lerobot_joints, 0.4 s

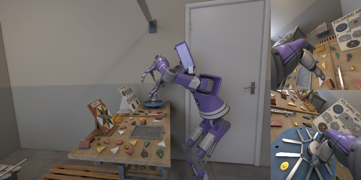R joints 66 119 -59 130 97 -25 1, 359 -392 90, 0 0 -100, 96 27 0, 30, tips 16 16 107, 16 78 109, 6 45 63, -10 43 55. L joints 133 4 -62 92 66 -115 77, 479 -79 343, 0 0 -100, -100 0 0, 96, tips 15 12 123, 21 -106 124, 4 -106 125, -13 -107 122. Torso joints 394. Base. Camera 816 1351 480, -14 -98 -15, -99 15 -5
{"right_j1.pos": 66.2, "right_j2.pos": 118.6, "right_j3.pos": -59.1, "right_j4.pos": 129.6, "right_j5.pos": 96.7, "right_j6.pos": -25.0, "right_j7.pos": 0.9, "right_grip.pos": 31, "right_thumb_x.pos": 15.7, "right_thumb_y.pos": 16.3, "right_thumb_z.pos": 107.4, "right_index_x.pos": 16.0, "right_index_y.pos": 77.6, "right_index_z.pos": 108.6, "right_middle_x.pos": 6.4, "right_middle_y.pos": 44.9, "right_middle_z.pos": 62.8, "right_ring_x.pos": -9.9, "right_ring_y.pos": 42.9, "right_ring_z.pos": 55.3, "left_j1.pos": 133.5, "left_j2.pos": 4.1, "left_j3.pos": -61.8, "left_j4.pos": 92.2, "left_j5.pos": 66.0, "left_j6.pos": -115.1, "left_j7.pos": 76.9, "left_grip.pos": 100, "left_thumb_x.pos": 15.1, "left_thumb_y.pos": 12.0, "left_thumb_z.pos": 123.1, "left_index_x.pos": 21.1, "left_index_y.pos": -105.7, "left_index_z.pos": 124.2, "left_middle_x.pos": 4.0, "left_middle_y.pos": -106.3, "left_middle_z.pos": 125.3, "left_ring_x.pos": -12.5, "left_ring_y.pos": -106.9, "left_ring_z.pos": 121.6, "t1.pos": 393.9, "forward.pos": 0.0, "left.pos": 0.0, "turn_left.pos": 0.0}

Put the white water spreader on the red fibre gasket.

{"right_j1.pos": 65.7, "right_j2.pos": 118.3, "right_j3.pos": -59.3, "right_j4.pos": 129.5, "right_j5.pos": 95.9, "right_j6.pos": -24.5, "right_j7.pos": 1.4, "right_grip.pos": 15, "right_thumb_x.pos": 16.3, "right_thumb_y.pos": 22.3, "right_thumb_z.pos": 106.4, "right_index_x.pos": 16.7, "right_index_y.pos": 72.0, "right_index_z.pos": 107.2, "right_middle_x.pos": 6.4, "right_middle_y.pos": 45.0, "right_middle_z.pos": 62.7, "right_ring_x.pos": -9.9, "right_ring_y.pos": 43.0, "right_ring_z.pos": 55.3, "left_j1.pos": 133.5, "left_j2.pos": 4.1, "left_j3.pos": -61.9, "left_j4.pos": 92.0, "left_j5.pos": 65.9, "left_j6.pos": -115.1, "left_j7.pos": 76.9, "left_grip.pos": 100, "left_thumb_x.pos": 15.1, "left_thumb_y.pos": 12.0, "left_thumb_z.pos": 123.1, "left_index_x.pos": 21.1, "left_index_y.pos": -105.7, "left_index_z.pos": 124.2, "left_middle_x.pos": 4.0, "left_middle_y.pos": -106.3, "left_middle_z.pos": 125.3, "left_ring_x.pos": -12.5, "left_ring_y.pos": -106.9, "left_ring_z.pos": 121.6, "t1.pos": 393.8, "forward.pos": 0.0, "left.pos": 0.0, "turn_left.pos": 0.0}
